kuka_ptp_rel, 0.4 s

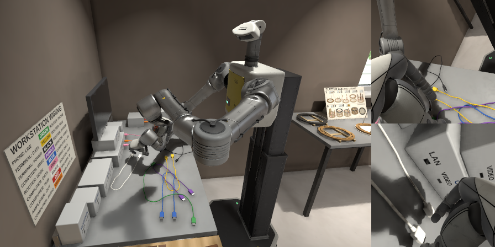R joints 41 20 -65 80 2 -101 67, 641 -175 36, -15 -52 -84, 96 -28 0, 21, tips 14 26 135, 15 80 136, 7 47 80, -11 43 71. L joints 64 61 -57 123 113 -68 -57, 486 119 283, 8 -6 -100, 57 82 0, 19, tips 15 -26 134, 16 -76 135, 7 -47 80, -11 -43 71. Torso joints 787. Base. Camera 508 990 776, -13 -90 -42, -99 13 1

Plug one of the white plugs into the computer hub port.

R: PTP_REL {A1 0.71, A2 0.97, A3 1.94, A4 4.13, A5 0.33, A6 -3.66, A7 -2.00}
R: GRIP(19.2)
L: GRIP(18.5)
